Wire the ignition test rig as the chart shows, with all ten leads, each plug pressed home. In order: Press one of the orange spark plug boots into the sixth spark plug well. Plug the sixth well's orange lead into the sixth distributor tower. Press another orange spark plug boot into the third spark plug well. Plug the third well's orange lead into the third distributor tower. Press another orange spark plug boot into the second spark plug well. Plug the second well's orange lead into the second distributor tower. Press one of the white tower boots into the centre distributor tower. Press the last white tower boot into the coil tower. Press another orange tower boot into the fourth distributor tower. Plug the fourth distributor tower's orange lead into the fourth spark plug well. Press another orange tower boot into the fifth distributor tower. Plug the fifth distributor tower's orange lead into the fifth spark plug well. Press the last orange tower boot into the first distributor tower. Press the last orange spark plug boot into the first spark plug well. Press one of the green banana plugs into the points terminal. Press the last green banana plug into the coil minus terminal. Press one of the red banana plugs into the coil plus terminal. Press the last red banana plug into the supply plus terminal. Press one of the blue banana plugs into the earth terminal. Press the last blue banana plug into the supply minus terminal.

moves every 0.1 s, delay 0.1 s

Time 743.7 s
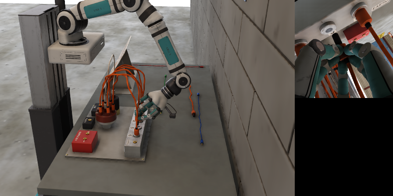C525 R489675577425564487436423490017t500485645i514495647m510513646r489512646l486494646e483551609

Rt500504498i487505493m493491495r508492495l510505495
Rt500502499i491504495m495494496r506495496l507504496
hold
R499500500t500502499i490504495m495493496r507494496
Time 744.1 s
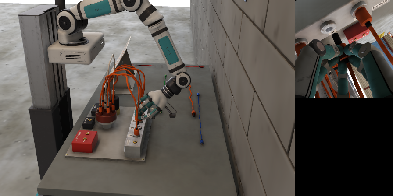C525 R489675577425564487436423490016t500485645i514495647m510513646r488512646l486494646e483551609

R500502501502499497500t500503499i488504494m494492495r508493495l509504495
R501503502503497494500t500504498i487505493r508492494l510505494
R501503501m493491494
R500504501501500498500t500502499i490504494m495494496r507495496l507504496
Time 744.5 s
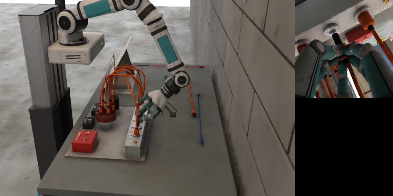C525 R490677578428568487433427486016t500485645i513495648m510513646r488512646l486494646e482549609

R499505500
R499504500
R499503500i489504494m495493496r507494496l508504496
R499503500t500503498i488505493m494492495r508493495l509505495
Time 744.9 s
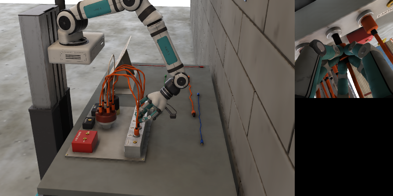C525 R490679578429569488432428486016t500485645i513495647m510513646r488512646l486494646e483551609

R499504500
R499505500l510505494
R499506500t500502499i489504494l509504495
R499507500t500501500i490504495m495494496r507495496l507504496
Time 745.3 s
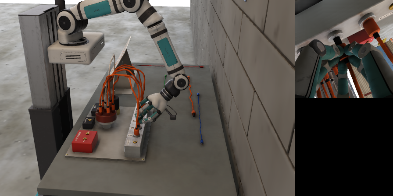C525 R490681578428569488433427486016t500486644i513495647m510513646r488512646l486494646e483553608

R498508500
R498507499
R497508499r507494496
R497509500
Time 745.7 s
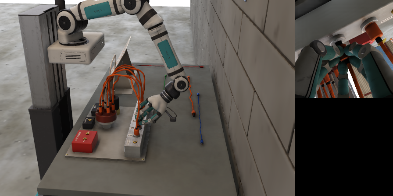C525 R490683578428569487433427486017t500487644i513497647m510515647r488514647l486496646e484555608

R497511500
R497513500
hold
hold
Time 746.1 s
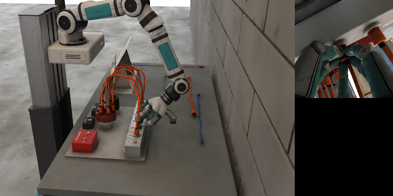C525 R490685578428568487433427486017t500487644i513497647m510516647r488515647l486496646e485557608

hold
R498502500t500499500i492501495m496493496r506493496l505501497
R499499500t500493502i501498498m501499498r501500498l498499499
Rt500487503i511495499m505506500r496506500l489496501
R500499500t500486502i513495499m507508500r495509500l487496500
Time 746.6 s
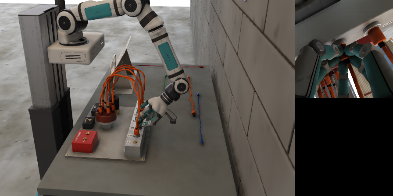C525 R490685578428569488433427486020t500483645i515496647m511515646r488514646l485495646e484556608

R503495500i513496501m507509501r494510501l489496501
R507491501i507498501m504505501r497506501
R512487502m501502500r499502500
R515484503l499500500
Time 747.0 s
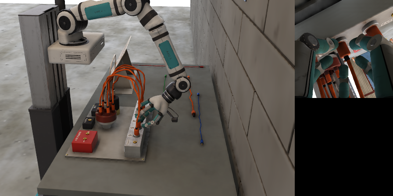C525 R494682578429569488432428486042t500471646i527491647m517524647r483524647l473491646e484555609

R518481504
R519480504
R512486502
hold
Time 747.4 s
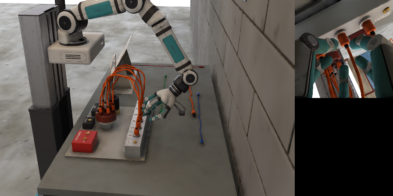C525 R501675580429569487432428486042t500471646i527491647m517524646r483524646l472491646e485553611

hold
hold
hold
R508490508501497498500t500501500i498501500m500499500r500499500l501500500
R517482517503494495500t500505500i495501500m498496500r502496500l504501500
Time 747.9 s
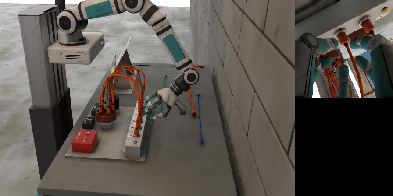C525 R503673581430570487432428485042t500471646i527491647m517524646r483523646l473491646e485552612

R523484529507490494500
R525492537510488494500m497497500r503497500l504502500
R526497540511487494500t500502499i495502498m498497499r502497499l504501499
R526500540511487493500t500506498i491503496m495493497r505493497l508503497
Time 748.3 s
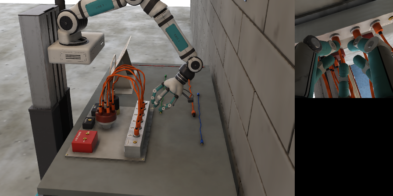C525 R514669595439577485430438464032t500476646i522493647m514520646r486520646l477493646e485546622

R525501541511487493500t500500501i499501500m500499500r501500500l501500500
R525501541511487493500t500502500i497501499m498497499r502497499l504501499
R526501541511486492500t500497501i505499502m502503502r498503502l497499502
R526502541511486492500
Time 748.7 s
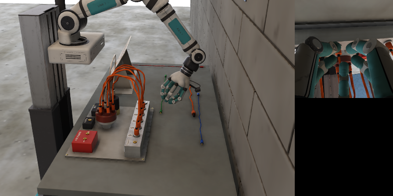C525 R524670611448584486434450444026t500478646i518494645m512517645r488517645l481494645e486544629

R526502541511487492500
R526502541510487492500
R526501542510487492500l499500500
R526502542510487492500
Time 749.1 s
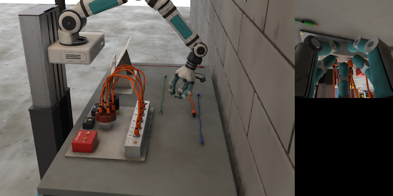C525 R538671632462592491444469423031t500476647i522493646m514519647r486519647l478493647e487544640

R526502542510486492500
R526502541510486491500
R525502540509488491500
R522501535507490492500
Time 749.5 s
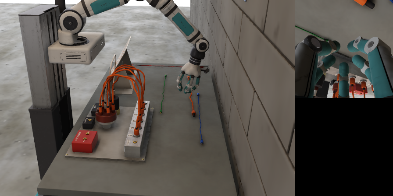C525 R548673649474596496457485411031t500476647i522493646m514519647r486519647l478493647e487545645

R513500520504494495500
R504499506502498498500
R499499499
hold
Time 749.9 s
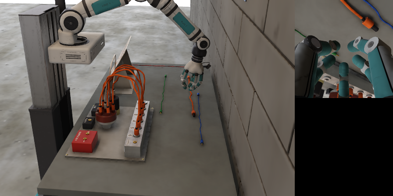C525 R554673656479598500463492407031t500476647i522493646m514519647r486519647l478493647e488547649

hold
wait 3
R499499498
hold
hold
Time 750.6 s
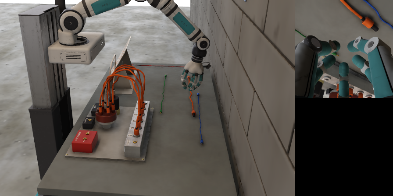C525 R554673656479598500463492407031t500476647i522493646m514519647r486519647l478493647e488547649

hold
B500502500
B499508500
B497516500
B495524500
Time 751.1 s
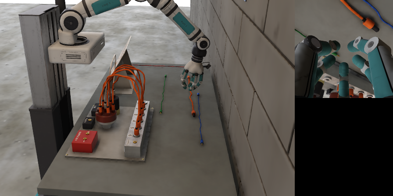C525 R554673658479598500463492407031t500476647i522493646m514519647r486519647l478493647e488547650

B494531500
B493539500
B492545500
B491550500
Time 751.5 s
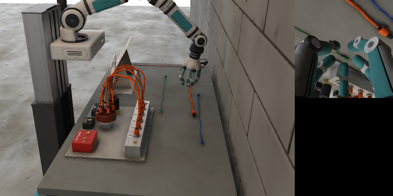C525 R552673673479598500463492407031t500476647i522493646m514519647r486519647l478493647e486547664

B491553500
B490556500
B490558500
B489559500
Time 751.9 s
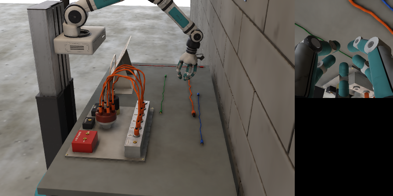C525 R550673700479598500463492407031t500476647i522493646m514519647r486519647l478493647e484547693

B489559500
R498499499 B490557500
B491553500
B492548500
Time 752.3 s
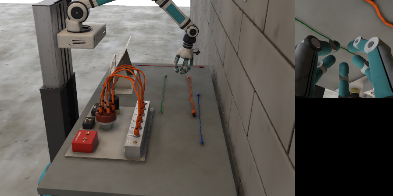C525 R547673725479598499463492407031t500476647i522493646m514519647r486519647l478493647e482547718

B492543500
B493537500
B494531500
B496523500
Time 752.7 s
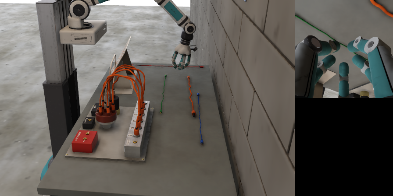C525 R546673742479598500463492407031t500476647i522493646m514519647r486519647l478493647e480547734

B498514500
B499506500
hold
hold
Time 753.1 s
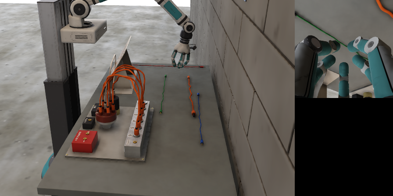C525 R546673745479598500463492407031t500476647i522493646m514519647r486519647l478493647e480547738

hold
hold
R507502512502497498500
R516506525504493495500
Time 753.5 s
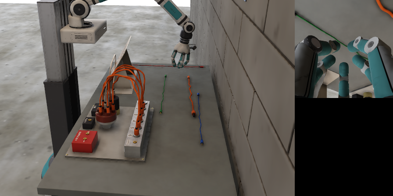C525 R546673746479598500463492407031t500476647i522493646m514519647r486519647l478493647e480547738

R522508534505491493500
R524509538506490492500
R525510540507489492500
R525512540507489491500
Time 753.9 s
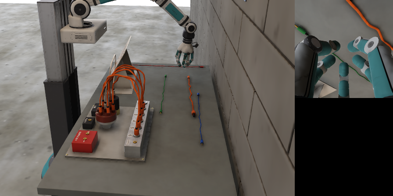C525 R558678764490599506479504402031t500476647i522493646m514519647r486519647l478493647e482556745

R525515539507489491500
R523519535506490491500
R515526523505492494500
R507528511503495496500
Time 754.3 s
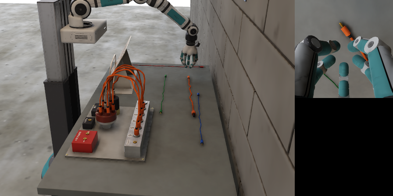C525 R567687779499599514494513401031t500476647i522493646m514519647r486519647l478493647e484569751

R502519503
hold
hold
hold
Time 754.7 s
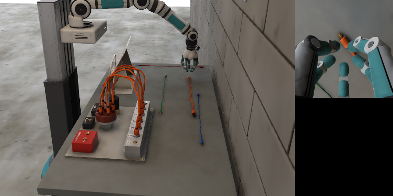C525 R568692780500599514496514401031t500476647i522493646m514519647r486519647l478493647e485574751

R498514499501501499500
R498527500502502499500
R498529500501502500500
R500521501
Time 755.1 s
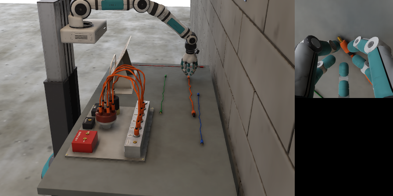C525 R568701780501599516494516401031t500476647i522493646m514519647r486519647l478493647e485581751

R499515501
R498509500
R499505499
R499504499
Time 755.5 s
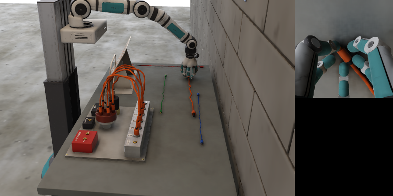C525 R568706780501599516494516401031t500476647i522493646m514519647r486519647l478493647e485586751

hold
Rt500502500i498500500m499499500r501499500l502501500
R498503499501500500500t500501500i495501500m498496500r503497500l505502500
R498502500503500500500
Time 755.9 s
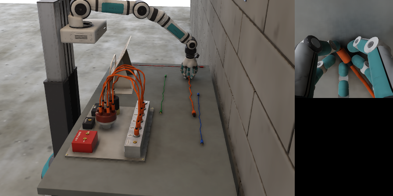C525 R569706780502599516494516402028t500476647i521493647m512517646r487517646l479493647e485587751

R497502498509500500500i495501500m500499501r503497501l505502500
R497502496516500499500i495502500m501502501r499502501l505501500
R497502494520500499500i495502500l505501500
R497502494521500499500i495502500m501503501l506502500
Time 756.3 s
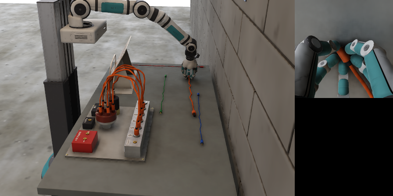C525 R568706780502595531494531405025t500476647i516495647m512515646r489514646l484495647e486586747

R497502494520500499500i495502500r499503501l506502500
R497502494519500499500t500505498i493502496m497498499r503498499l507502496
R497502495516500499500t500514493i480506486m489487491r511487491l520506486
R497502497511500499500t500522487i469510475m482478481r518477481l530510474
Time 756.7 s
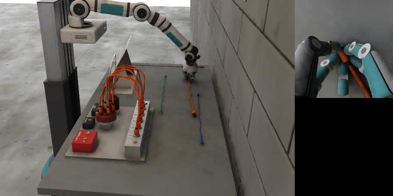C525 R568706778504583556495556417022t500478646i513496647m512513645r489513645l487496648e487589738

R498500499506500499500t500522486i466511470m480476477r519476477l533511470
R498499499t500517489i466512470r519477478l533512470
Rr520478478l532512471
Ri467512471m480479479
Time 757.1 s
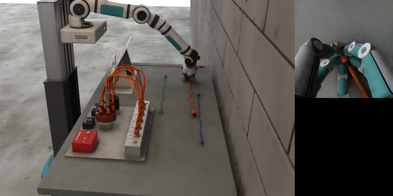C525 R568706778504578562495562422015t500484644i512495646m511511643r490510644l489496646e487591735

Rr520479478
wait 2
R499495499
R499490499
R499484499
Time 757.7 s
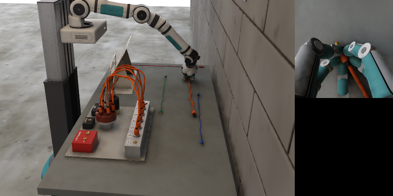C525 R568705778504578562495562422015t500484644i512496646m511511643r490510644l489496646e487591735

R499481499m479479478r521479478
R499475499
R499473500
R499481500
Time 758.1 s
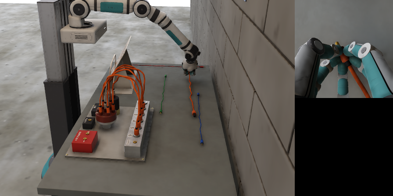C525 R568695778505578562495562422015t500484644i512496646m511511643r490511644l489496646e487580735

hold
hold
R499499499t500516490i467513471m478479478
hold
